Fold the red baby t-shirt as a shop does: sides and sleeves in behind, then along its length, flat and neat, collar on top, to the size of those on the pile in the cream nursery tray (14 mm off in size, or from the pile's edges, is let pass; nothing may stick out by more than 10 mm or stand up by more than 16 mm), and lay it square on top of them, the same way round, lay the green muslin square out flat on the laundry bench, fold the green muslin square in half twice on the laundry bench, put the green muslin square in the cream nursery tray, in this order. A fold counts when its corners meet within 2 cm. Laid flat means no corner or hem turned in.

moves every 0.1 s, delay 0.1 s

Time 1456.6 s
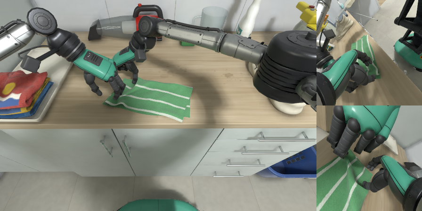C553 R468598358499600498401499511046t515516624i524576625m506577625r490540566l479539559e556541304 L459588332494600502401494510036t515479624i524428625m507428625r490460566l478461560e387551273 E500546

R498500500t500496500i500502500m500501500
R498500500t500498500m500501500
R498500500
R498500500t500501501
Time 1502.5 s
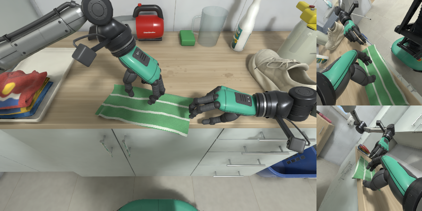C553 R529591311440579512423438515036t515522624i523573625m506573625r490540566l479539559e627539245 L487580322481598504403481518041t515481624i524425626m506425625r490460566l478461560e403549289 E500546

R499505494500500503500t500499500e500511493 L505500492
R500504496e500508495 L503500495
hold
hold
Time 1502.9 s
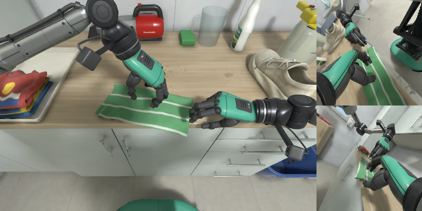C553 R529593309437577512425436515036t515521624i523572625m506572625r490540566l479539559e627542242 L489580320480598504404480518040t515481624i524425625m506426625r490460566l478461560e404548290 E500546

hold
R499504500t500498500i500503500m500503500
R497508500500500501500t500497500
R496510500t500496500i500504500m500504500 L499500500
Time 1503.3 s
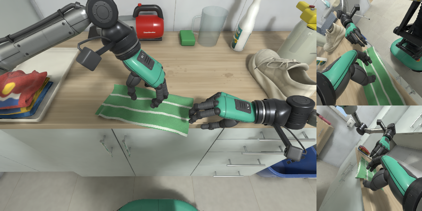C553 R529594309437577512425436515038t515520624i523573625m506573625r490540566l479539559e627542243 L489580320480598504404480518040t515481624i524425625m506426625r490460566l478461560e404548290 E500546

R496509501
R496508501t500497500i500503500m500503500 L498499499
R495507500
R495506500t500498500i500502500m500502500
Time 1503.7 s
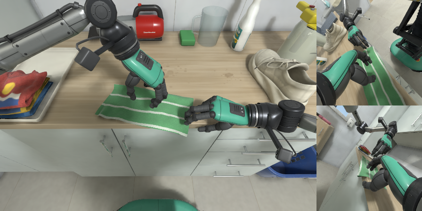C553 R527598310436576512425435515045t515517624i523577625m506577625r490540566l479539559e626546244 L489580319480598504404480518040t515481624i524425625m506426625r490460566l478461560e403548290 E500546

R495505501t500498500m500502500 L499500499
R494504501500500499500i500501500m500501500e498508501 L498499499
R494504501e498509500 L498499500
R493503500e497509501
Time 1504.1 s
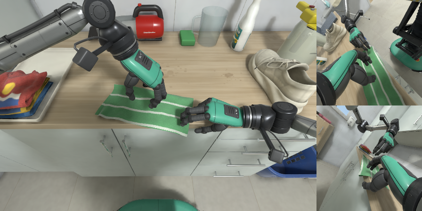C553 R524600310437577512425436515049t515515624i523579625m506579625r490540566l479539559e625549245 L488580319480598504404480518040t515481624i524425625m506426625r490460566l478461560e403548289 E500546

R493503501e497509502 L498500499
R493502501e497508502
R492501500e497509501 L498500499
R492500500 L498499500
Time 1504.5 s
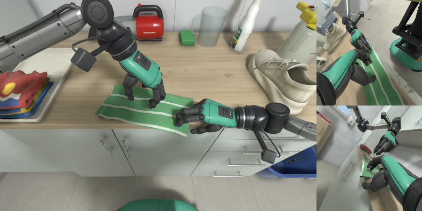C552 R521601311437577512425436515049t515515624i523579625m506579625r490540566l479539559e623553246 L487580319480598504404480518040t515481624i524425625m506426625r490460566l478461560e402548289 E500546

R492500500 L498499500
R492499500 L498499500
R493499500 L498500499
R493498500 L498500499
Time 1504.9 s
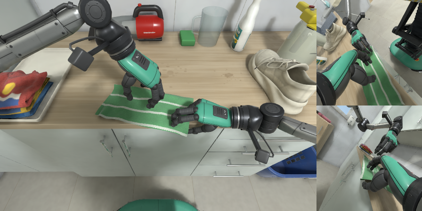C553 R518601311437577512425436515049t515515624i523579625m506579625r490540566l479539559e622556247 L486580319480598504404480518040t515481624i524425625m506426625r490460566l478461560e402548288 E500546

R494498500
R495497500 L498499499
R495496501
R496494501 L498499500
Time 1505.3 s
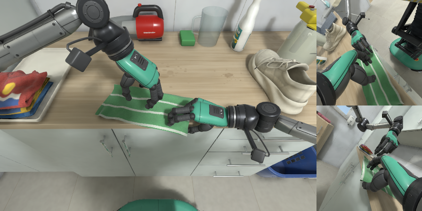C553 R515600311437577512425436515049t515515624i523579625m506579625r490540566l479539559e622557248 L486579319480598504404480518040t515481624i524425625m506426625r490460566l478461560e401548288 E500546

R497493500
R497493500 L499500499
R497493500 L499500499
R498493500 L498499499
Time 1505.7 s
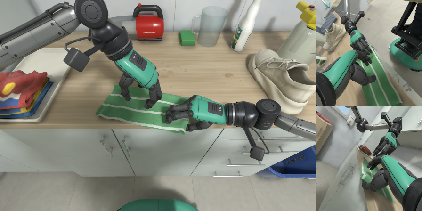C553 R514598311437577512425436515049t515515624i523579625m506579625r490540566l479539559e622556249 L485580319480598504404480518040t515481624i524425625m506426625r490460566l478461560e401548288 E500546

R499494500
R499495501
R498495501 L499500500
R498495501
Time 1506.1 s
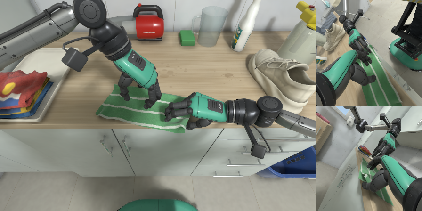C553 R513595311437577512425436515049t515515624i523579625m506579625r490540566l479539559e622555249 L485579318480598504404480518040t515481624i524425625m506426625r490460566l478461560e400548287 E500546

R499495501 L499500499
L499499499
hold
hold
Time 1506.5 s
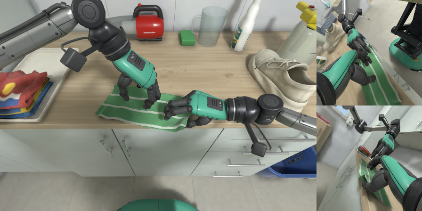C553 R513594311437577512425436515049t515515624i523579625m506579625r490540566l479539559e622555250 L484579318480598504404480518040t515481624i524425625m506426625r490460566l478461560e400548287 E500546

L500500500
hold
R502501499
R504503499
R505503499
R505503498
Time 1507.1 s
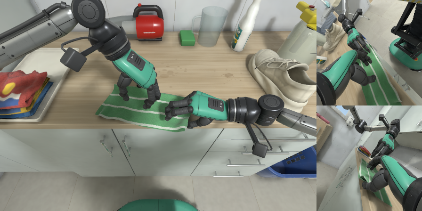C553 R513595311437577512425436515049t515515624i523579625m506579625r490540566l479539559e622555249 L484579318480598504404480518040t515481624i524425625m506426625r490460566l478461560e400548287 E500546

R505503498
R505503499
R505503500
R506504499
